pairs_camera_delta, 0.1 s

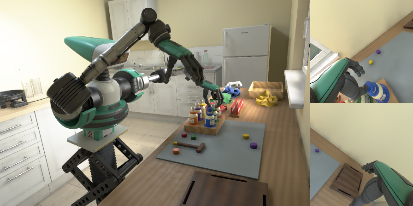R 91 -73 701, 8 96 28, 88 7 -47, 96, tips 15 -12 123, 21 106 124, 4 106 125, -13 107 122, -28 104 102. L 310 8 1137, 16 96 21, -87 4 50, 30, tips 14 -26 123, 23 -71 126, 7 -71 126, -10 -40 66, -21 -39 60. Base. Camera 509, -8 -96 -27

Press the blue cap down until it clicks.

R: position x=+4 y=+1 z=+0 rotation rx=+0.0 ry=-0.1 rz=+0.2 | L: position x=+2 y=-1 z=-1 rotation rx=+0.2 ry=-0.1 rz=+0.0 grip=+10 thumb thumb_x=+2 thumb_y=+9 thumb_z=+3 index index_x=+0 index_y=-1 index_z=+0 middle middle_x=+0 middle_y=-2 middle_z=+0 ring ring_x=+0 ring_y=+0 ring_z=+0 little little_x=-1 little_y=+0 little_z=+0 | base forward=+0 left=+0 turn_left=+0.0
